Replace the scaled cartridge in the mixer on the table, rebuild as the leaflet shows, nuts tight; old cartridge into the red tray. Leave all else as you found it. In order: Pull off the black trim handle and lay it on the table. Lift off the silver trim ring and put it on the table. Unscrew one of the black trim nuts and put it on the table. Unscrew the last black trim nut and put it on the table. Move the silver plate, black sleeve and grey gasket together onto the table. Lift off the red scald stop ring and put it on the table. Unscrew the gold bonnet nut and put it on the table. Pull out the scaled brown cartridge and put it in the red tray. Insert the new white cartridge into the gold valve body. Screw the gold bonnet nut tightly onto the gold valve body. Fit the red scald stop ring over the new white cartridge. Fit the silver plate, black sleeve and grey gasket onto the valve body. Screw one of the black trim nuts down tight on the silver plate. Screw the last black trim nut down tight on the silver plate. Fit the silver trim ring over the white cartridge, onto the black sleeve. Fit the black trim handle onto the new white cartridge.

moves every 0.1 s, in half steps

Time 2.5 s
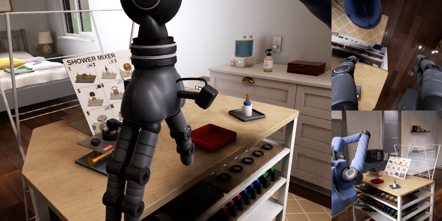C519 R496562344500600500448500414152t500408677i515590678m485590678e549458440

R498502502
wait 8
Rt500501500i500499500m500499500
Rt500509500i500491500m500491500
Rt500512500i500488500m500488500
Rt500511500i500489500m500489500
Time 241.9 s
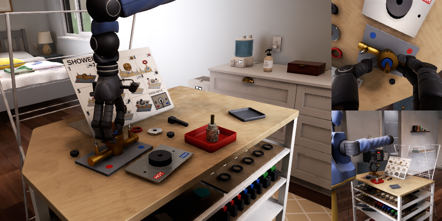C519 R458586447499600500463500407049t500463676i515535678m485535678e540472507

R498506498500602498500
R498506498500602500500e513514520
R498506498500602500500
R498504498500600500500
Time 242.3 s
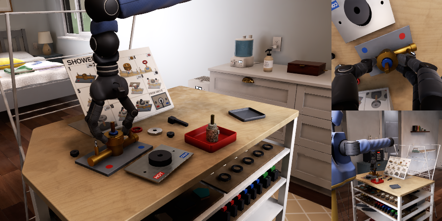C519 R459586447500600500410500457049t500464676i515535678m485535678e540479508

R498506498500602500500
R498506498500598500500e509510516
R496504498500568500500
R496506500500530500500
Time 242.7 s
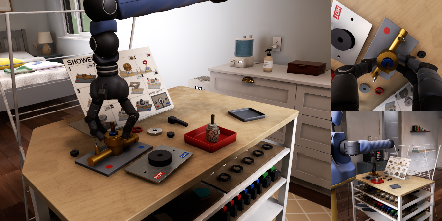C519 R459586447500600501401500513049t500464676i515535678m485535678e541484509

hold
hold
Rt500513497i500489498m500490498
R496504500500496500500t500503500i500497500m500497500
R496502500500488500500t500499500i500501500m500501500e508448510
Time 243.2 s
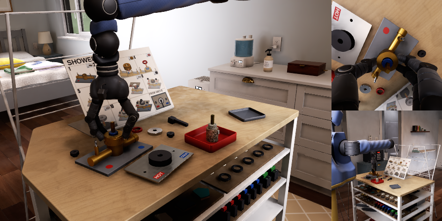C519 R459586447500600500401500513050t500463676i515536678m485536678e541484509

R496498500500480500500t500498500i500502500m500502500e510454512
R496494500500472500500t500497500i500503500m500503500
R498496500500460498500
R494494500500436498500m500502500
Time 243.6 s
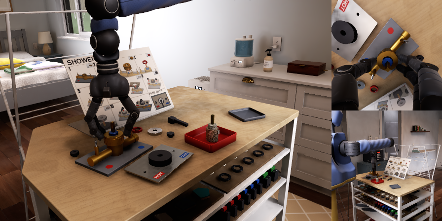C519 R459584447500600500400500492056t500460677i515539678m485538678e541479509

R496502498500412498500t500499500
R494504498500400500500t500499500m500501500e506452504
R496504500500398500500m500501500
R496504498500398500500t500499500
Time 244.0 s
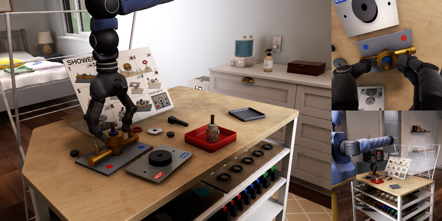C519 R458584447500600500428500431058t500459677i515539678m485539678e540473508

R496506500500398500500e508450502
R494504500500396498500
R494502500500398498500
R496502498500398500500
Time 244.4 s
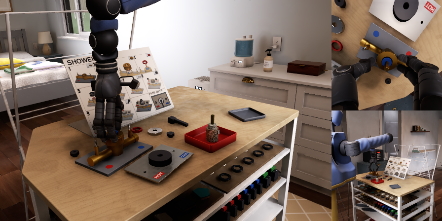C519 R458584447500600500495500400058t500459677i515539678m485540678e539466505

R496504500500398500500e508444498
R496504500500398500500
R494504500500398500500
R496504498500400500500e506438488
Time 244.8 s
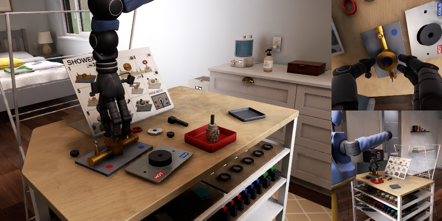C519 R458584447500600500565500424058t500459677i515539678m485540678e539459502

R496504498502398500500
R496502498502398500500
R496504498500396498500
R496504500500394498500
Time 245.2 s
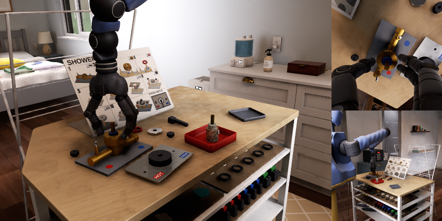C519 R458584447500600500599500489058t500459677i515539678m485540678e538450497

R496504500500392500500e509432478
R496504498500394500500
R498502498500394500500
R498504500500392500500
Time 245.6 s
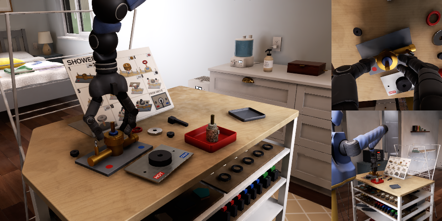C519 R458584446500600500577500563058t500459677i515539678m485540678e537441490

R498504500500392498500e509430464
R496504500500394498500
R496504498500394500500
R496506500500404500500
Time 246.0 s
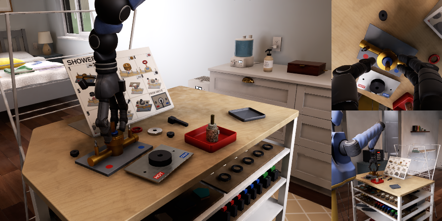C519 R458584446500600500519500598058t500459677i515539678m485540678e536432482

R498514500500428500500e512474500
R496516502500458500500e513496524
R496514502500482500500e513492522
R496506500
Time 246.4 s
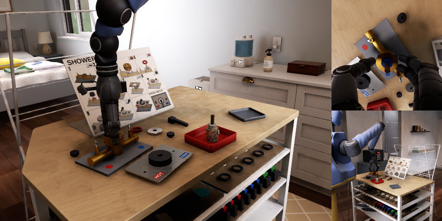C519 R458586447499600500473500596058t500459677i515539678m485540678e535434482

hold
hold
hold
Rt500502500i500497500m500498500
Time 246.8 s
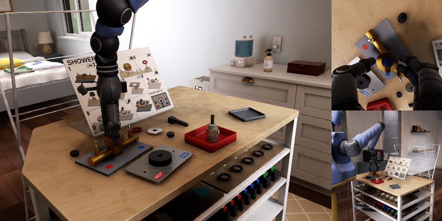C519 R459586446499600500473499596058t500459677i515539678m485540678e535434482

Rt500505500i500495500m500495500e514480510
hold
Rt500501500i500495500m500495500e514484514
Rt500502500i500498500m500499500
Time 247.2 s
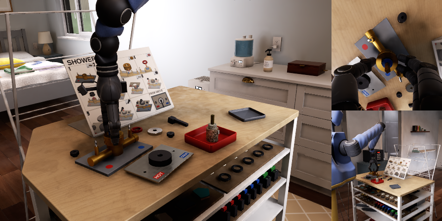C519 R458586446499600500473499596053t500461677i515536678m485537678e536435484

Rt500510498i500493499m500493499
Rt500518495i500488497m500488497
Rt500521494i500484496m500485496
R496504500500502498500m500485496
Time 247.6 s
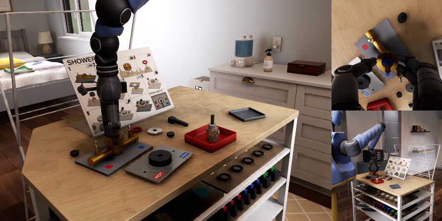C519 R459586446499600500473499596050t500463676i515535678m485536678e536435484

R496504500500534500500t500520495i500484496m500484496
R496504500500578500500
R496504500498602500500
R496504500498608500500
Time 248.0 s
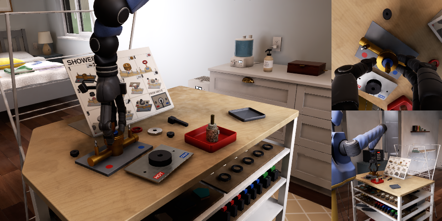C519 R458586446500600500519500598049t500463676i515535678m485535678e536441489

R496504500500608500500
R496504500500606500500e515516537
R496504500500606500500
R496504500500606500500
